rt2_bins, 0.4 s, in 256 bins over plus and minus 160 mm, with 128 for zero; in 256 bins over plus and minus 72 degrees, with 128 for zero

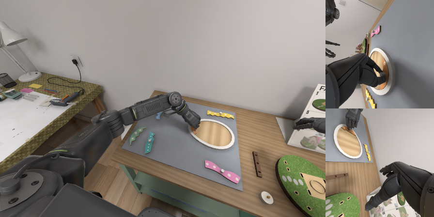R 482 -349 219, 24 -25 -94, 81 58 5, 81, tips 13 -10 103, 18 89 104, 3 90 105, -11 90 102, -24 88 86. L 562 5 32, 41 -30 -86, 57 82 -1, 2, tips 12 -30 104, 13 -52 105, 5 -37 60, -9 -34 54, -18 -33 48. Base. Camera 130 26 561, 67 24 -71, 34 -94 0

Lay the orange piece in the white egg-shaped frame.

0 128 128 128 128 128 128 0 128 128 128 128 128 128 128 128 128 128 128 128 128 128 128 128 128 136 129 128 128 238 128 131 129 128 125 129 128 128 128 128 128 128 128 128 128 128 128 128
